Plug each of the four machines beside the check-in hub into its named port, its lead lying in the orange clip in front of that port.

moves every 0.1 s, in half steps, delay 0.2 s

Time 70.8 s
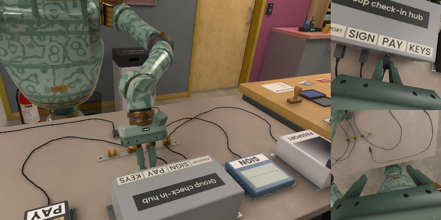C527 R433532426500600500408500462110e363484411 L499609365517590461408500461017e503549457

hold
hold
L505500489
L502500497492500497513
hold
L498500499496500499500
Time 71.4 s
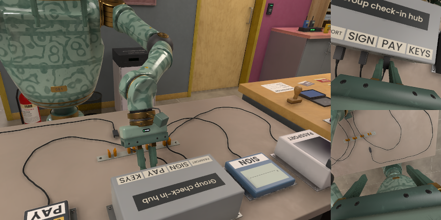C527 R433532425500600500408500462110e363484411 L499609365517590461408500461017e502548456

L496498505
L498496506
L498490506
L497480510
L491476523
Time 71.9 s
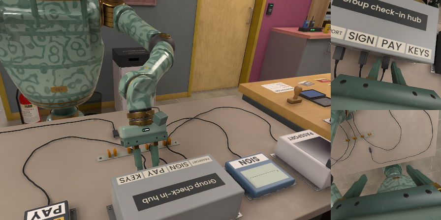C527 R433532425500600500408500462110e363484411 L499609364518589458408500461030e504549458

L485478538500500500470
L479490559503500502500
L476502577508500503500
L475516586e538498547
L473526584e535502547
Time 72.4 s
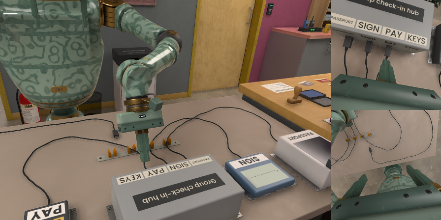C527 R433532425500600501408500462110e363484411 L496605375517590459408500461000e510547464

L476536571502500501500
L478542554
L485542534
L492536521
L495524511
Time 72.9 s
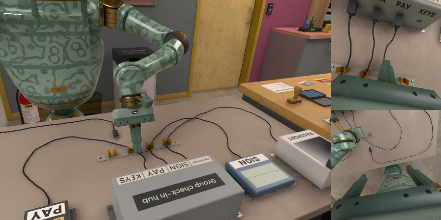C527 R433532425500600500408500462110e363484411 L490613393517590461408500461000e518549475

L496512505
hold
hold
hold
L502486501
L500470503
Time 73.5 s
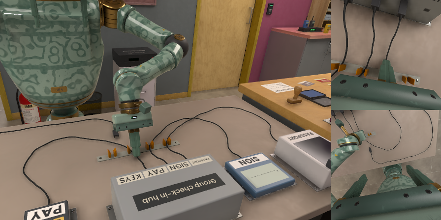C527 R433532425500600500408500462110e363484411 L489618395517590461408500461000e517552476

L496456509
L489454519500500500536
L478470541502502501500
L464490563502504501500
L451502578500504500500
